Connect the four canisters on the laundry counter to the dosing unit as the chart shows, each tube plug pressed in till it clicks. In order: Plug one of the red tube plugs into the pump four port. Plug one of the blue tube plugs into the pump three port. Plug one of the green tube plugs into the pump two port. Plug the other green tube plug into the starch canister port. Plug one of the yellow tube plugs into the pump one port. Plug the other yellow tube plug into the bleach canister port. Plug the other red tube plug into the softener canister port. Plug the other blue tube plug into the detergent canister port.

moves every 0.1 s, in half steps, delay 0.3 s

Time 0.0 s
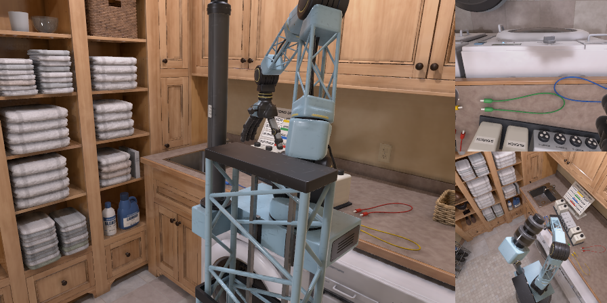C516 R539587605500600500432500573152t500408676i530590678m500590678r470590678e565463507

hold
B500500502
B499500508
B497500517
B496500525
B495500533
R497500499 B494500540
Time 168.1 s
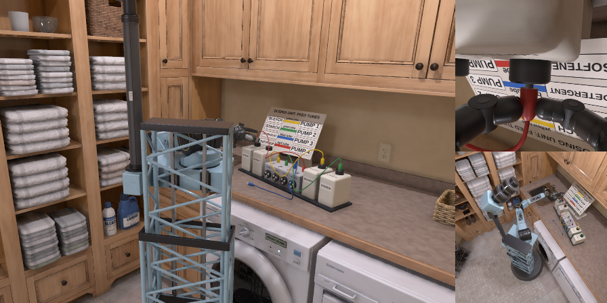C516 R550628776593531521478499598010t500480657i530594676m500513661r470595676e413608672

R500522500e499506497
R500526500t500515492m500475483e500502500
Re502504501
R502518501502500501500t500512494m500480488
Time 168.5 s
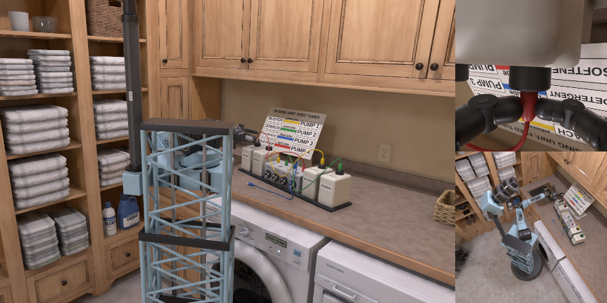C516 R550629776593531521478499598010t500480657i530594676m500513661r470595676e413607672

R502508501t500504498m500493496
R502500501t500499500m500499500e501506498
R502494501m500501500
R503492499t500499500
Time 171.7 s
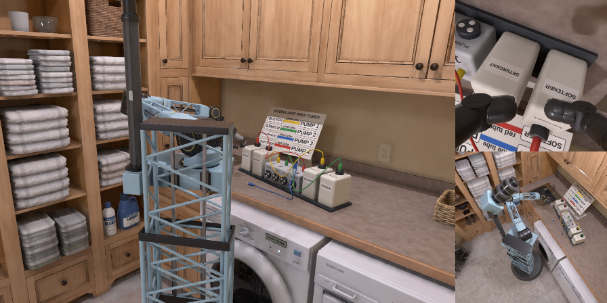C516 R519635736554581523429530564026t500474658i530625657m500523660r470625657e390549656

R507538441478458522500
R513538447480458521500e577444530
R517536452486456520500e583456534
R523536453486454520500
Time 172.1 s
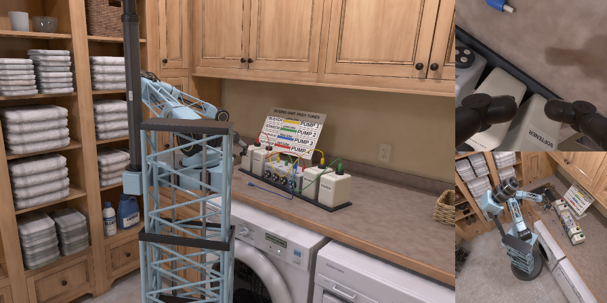C516 R518644722534592521409526533026t500474658i530625657m500523660r470625657e404529659

R531536456489452519500
R540536461490452520500
R546534462493450519500e600510551
R554532465496446519500e597526552
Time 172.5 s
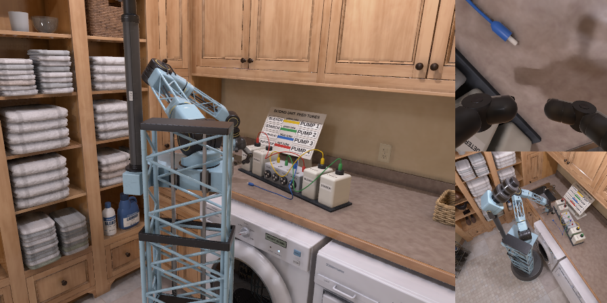C516 R521652712514597518401515498026t500474658i530625657m500523660r470625657e422522667

R559530468499444518500e611526548
R559526475500448516500
R555520482502452515500
R538512488503458514500
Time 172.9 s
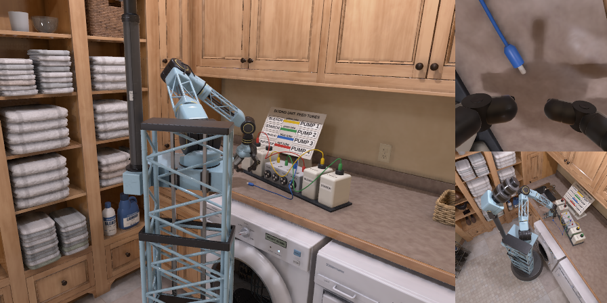C516 R531659704495599516409502459026t500474658i530625657m500523660r470625657e445525677

R522506495504468509500
R510502499504482505500
hold
R500500500
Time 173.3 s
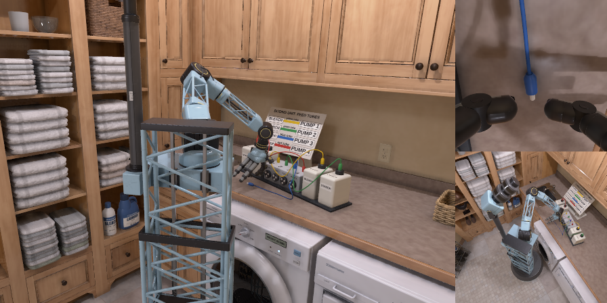C516 R540663700479597513428494430026t500474658i530625657m500523660r470625657e463527681

hold
R500502500
R495512501
R490522505497498501500
R486530508
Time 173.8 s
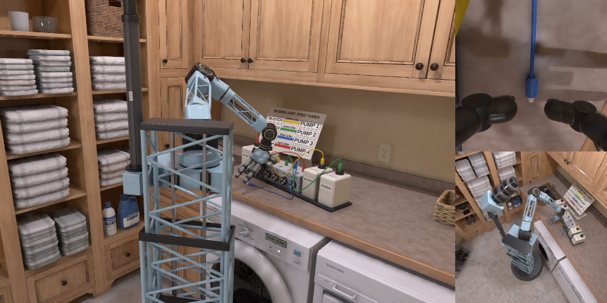C516 R541663700477596514432494427026t500474658i530625657m500523660r470625657e464527681

R486534508500498500500
R490538505500498500500
R492538502500498500500
R497534501
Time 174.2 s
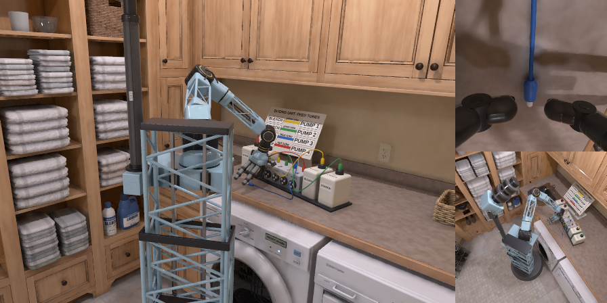C516 R539668701477596512433493426026t500474658i530625657m500523660r470625657e464531683

R500528500
R501522498
R500516500
R499514497
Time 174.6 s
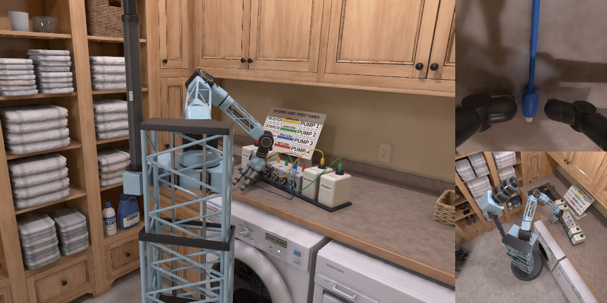C516 R537676702477596512434493426026t500474658i530625657m500523660r470625657e465536685

R499510497t500499503
R499508497
Rt500499502m500497499r500499501
Rt500504500i500497503m500489496r500495504
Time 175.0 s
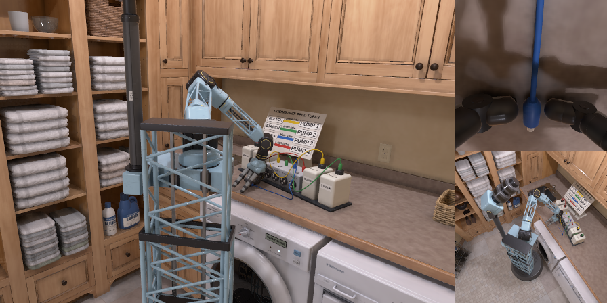C516 R537678702477597513434494425024t500476656i530625657m500523660r470625657e465537685

Rt500510497i500494505m500481491r500493506
Rt500514495i500491508m500478488r500493506
Rt500513496i500492506m500483491r500492506
Rt500513496i500492506m500482491r500492506
R498508499i500492506r500492506
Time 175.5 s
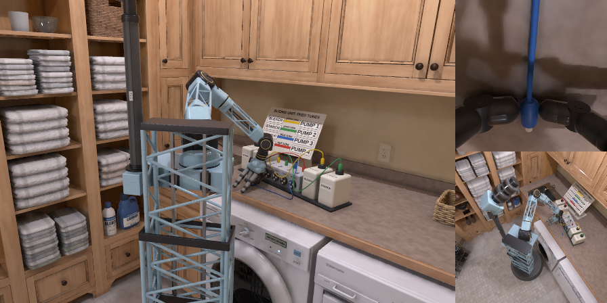C516 R538678702477597513434494425012t500479654i530622660m500514656r470620661e465537685

Rt500513495i500492506m500480489r500492505
Rt500513495r500492505
Ri500492506r500493504
Rr500493504
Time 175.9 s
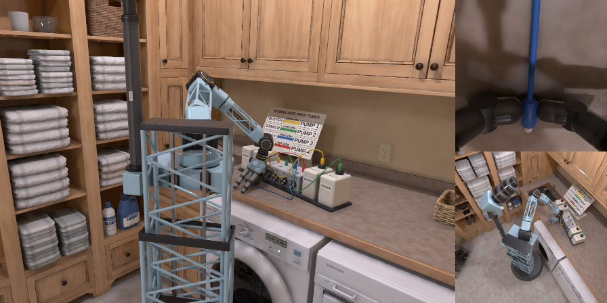C516 R538678702477597512434493426010t500481655i530619662m500514657r470611668e465537685

hold
Rm500479488r500495503
R500500500500500500500
R500494500
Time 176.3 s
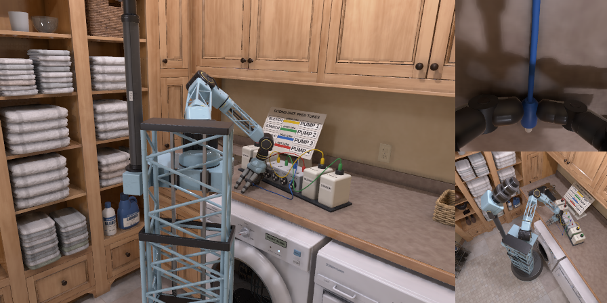C516 R538678702477597512434493426010t500481655i530618663m500514657r470602673e465537685

R497488501503498499500i500492506r500499500
R488472500505498496500i500492505
R481454500507496492500t500511495i500492505m500480488r500499500
R474438508508490484500t500508496i500492505m500485491r500496501
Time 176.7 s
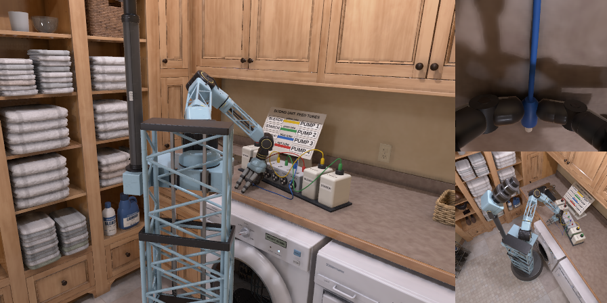C516 R537677702476597511434492426010t500481656i530614665m500515658r470599675e465536685

R475430518510482471500t500505499i500492505m500490495r500495502
R477426526511478462500t500506498i500492504m500488494e386454452
R479426531509476459500t500508496i500496502m500486492e386456445
R484430535508476456500t500510495i500498501m500484490r500501500e395456441
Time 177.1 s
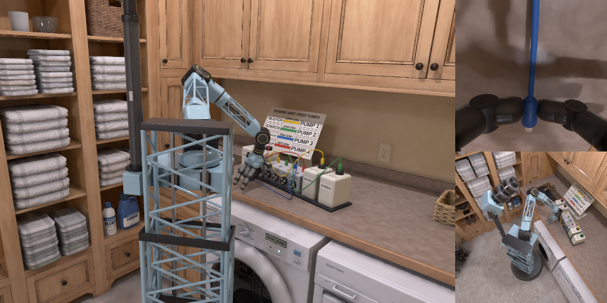C516 R534667703485598515438502422010t500481656i530605672m500515658r470595676e452525678

R492432537508474451500t500511494i500498501m500482489e395472441
R497434540506474448500t500513493m500478486
R496436545503474445500i500499500
R500438551501474444500t500515493i500499500m500477486
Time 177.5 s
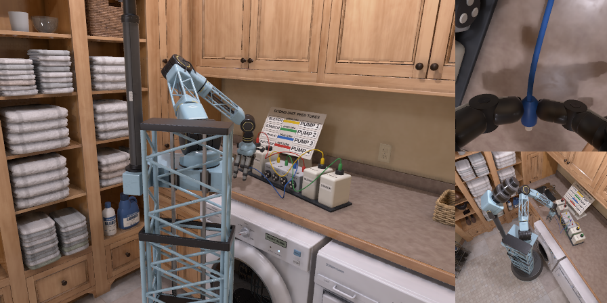C516 R531651710512597522457524413010t500481657i530599675m500515659r470594677e430516667

R505440557500474442500i500499500
R510444560497476440500i500498501
R514448562494478440500e410600483
R518454562493480442500e425616492
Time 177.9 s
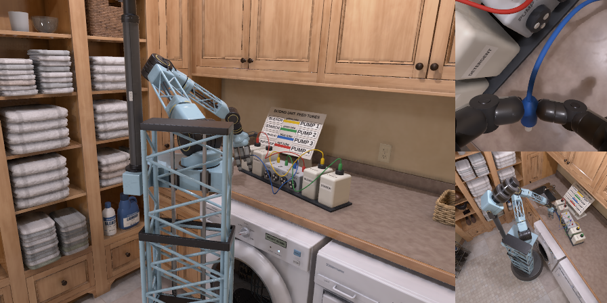C516 R531637720543586528488536408010t500482657i530597676m500515659r470595677e408522658

R528460559494482445500t500514492i500499500m500476484e442624500
R535466554492486448500e460628508
R549470551490488447500e484616518
R562474549490488447500e502618527
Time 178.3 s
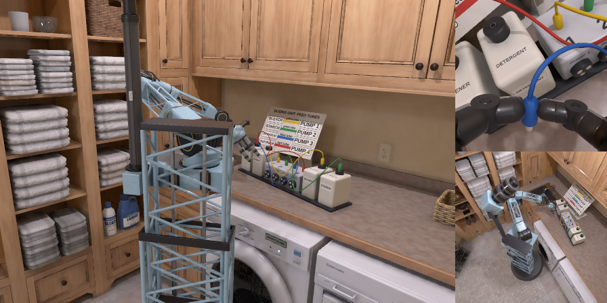C516 R536626733569564533517530406009t500482657i530595676m500515659r470595677e393544656

R572482543490490452500e516626531
R573488537490494459500e529628534
R570494535493496470500e539604533
R566496533499498483500e547560535
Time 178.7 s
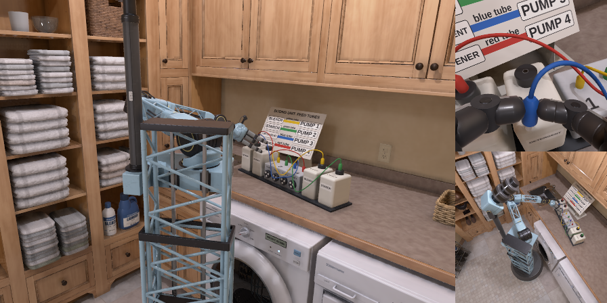C516 R548619743585538535534512407009t500482657i530594676m500515659r470595677e393569662

R556504527t500515492m500476486e547524535
R539506524
R522500518t500514493m500478487r500499500
Rt500510495i500497501m500482491r500498501
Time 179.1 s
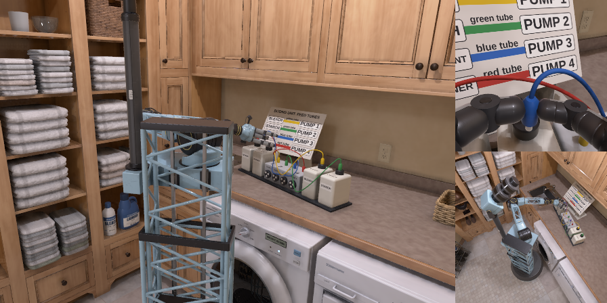C516 R563617750590524535536501407009t500482657i530594676m500515659r470595677e402584669

Rt500508496m500486493r500497501
Rt500507497i500499501m500488494r500499500
Ri500501500
R500500500498498499500r500502499
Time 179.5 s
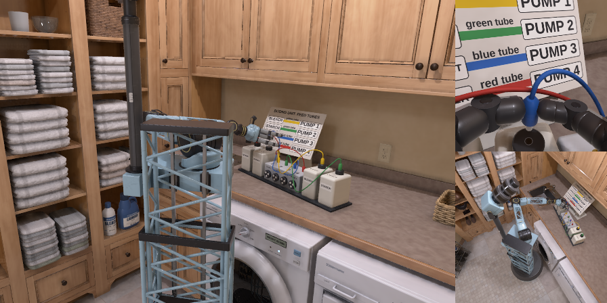C516 R567618753590524536537501407010t500482657i530593677m500515660r470593677e405584671

hold
hold
hold
hold
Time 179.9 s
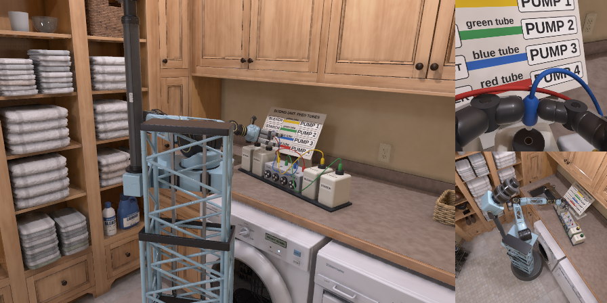C516 R567618753590524536537501407010t500482658i530593677m500515660r470593677e405582671

hold
hold
hold
hold
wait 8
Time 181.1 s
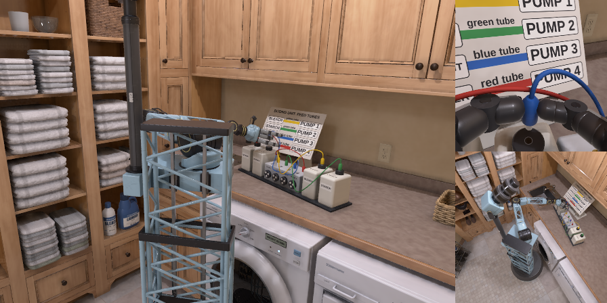C516 R567618753590524536537501407010t500482658i530593677m500515660r470594677e405582671

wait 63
R501502498
R500512500501502498500
R500520500
R499522502499500497500t500509495i500501499m500486493
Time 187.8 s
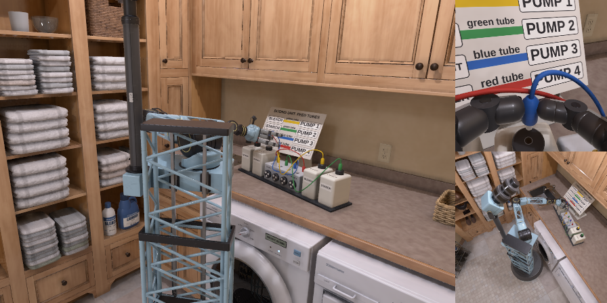C516 R567618753590524536537501407010t500482658i530593677m500515660r470594677e405582671

R501514498t500510494m500484491
R501510498499500497500t500508496m500488494
hold
hold
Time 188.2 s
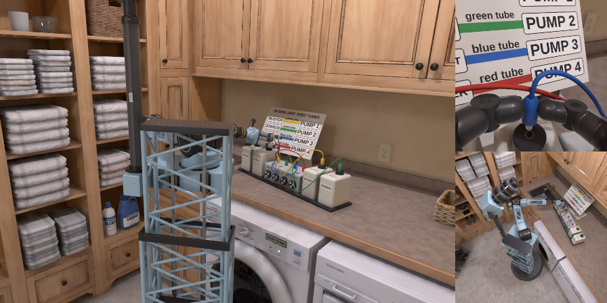C516 R567622753591523536537500407010t500482658i530594676m500515660r470594677e405591670

hold
hold
hold
hold
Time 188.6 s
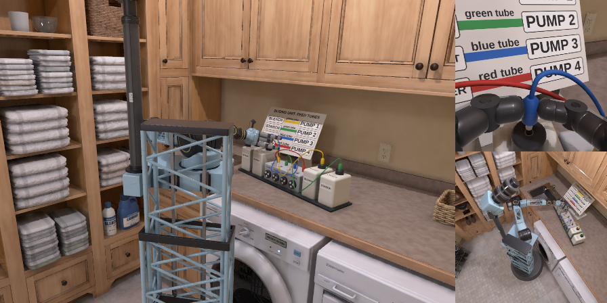C516 R566622753591522536537500407010t500482658i530594676m500515660r470594677e405594670

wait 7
R500504500
R500508500499498502500
R500510500
R501508498m500486493
